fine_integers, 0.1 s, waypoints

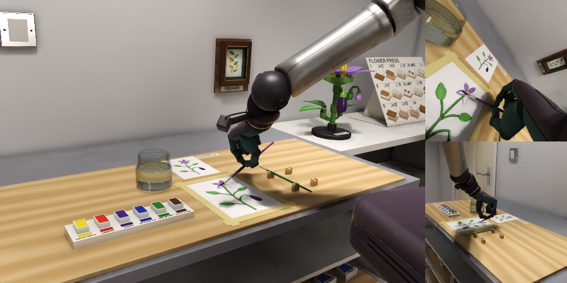R 520 209 46, 11 -25 -96, 94 34 2, 0, tips 17 37 106, 19 53 109, 7 44 65, -10 42 58, -21 40 53. Base. Camera -306 469 359, 94 -20 -28, -19 -98 4
51959,20924,4572,16717,23629,-2141,0,1747,3695,10644,1929,5256,10854,651,4418,6464,-1044,4241,5769,-2099,3991,5324,0,0,0

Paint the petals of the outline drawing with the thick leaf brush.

51220,20989,4611,16702,23543,-2230,51,1854,3934,10419,1942,4946,10600,648,4440,6530,-1062,4257,5722,-2025,3990,5358,-89,-38,-1
